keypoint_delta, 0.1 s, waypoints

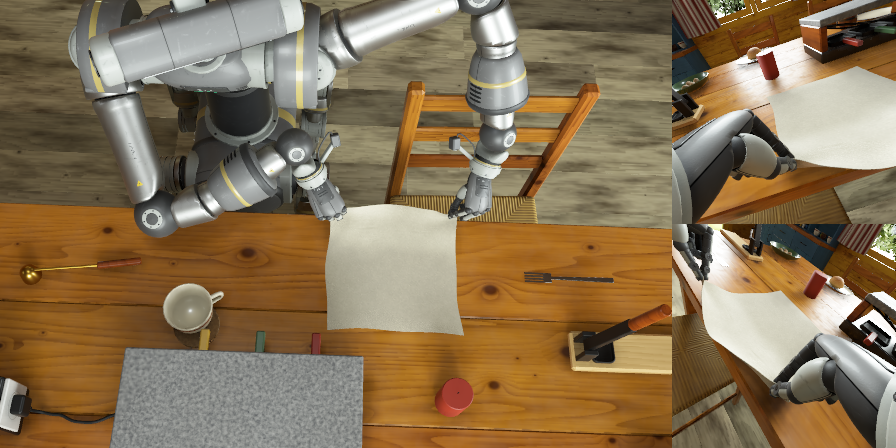R 42 1328 628, 23 96 14, 44 2 -90, 0, tips 13 33 105, 14 43 105, 5 38 52, -9 35 47, -18 35 43. L 282 1328 623, -40 91 -6, -11 1 99, 0, tips 12 -35 105, 14 -43 105, 5 -38 53, -9 -35 48, -18 -35 43. Camera 1384, 2 91 41, 100 -2 0

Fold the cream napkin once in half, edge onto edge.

R500486502497500505501500496t502522490i504480490m500500500r500501499l501499500 L500486502t502480491i503520490m500501501r501500500l500500500
